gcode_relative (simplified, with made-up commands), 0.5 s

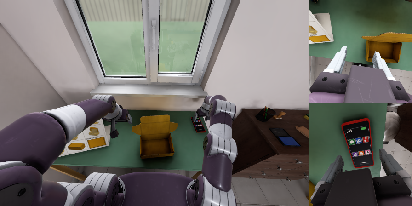R 568 -367 813, 1 0 -100, 9 -100 0, 94. L 353 181 1066, 38 0 -93, 1 -100 0, 68. Base. Camera 24 2 1519, 72 2 -69, 3 -100 0

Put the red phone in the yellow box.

T1 G91 G1 X-1.6 Y0.1 Z-54.1 A0.0 B0.0 C0.5 S94.0
T2 G91 G1 X0.2 Y0.1 Z0.1
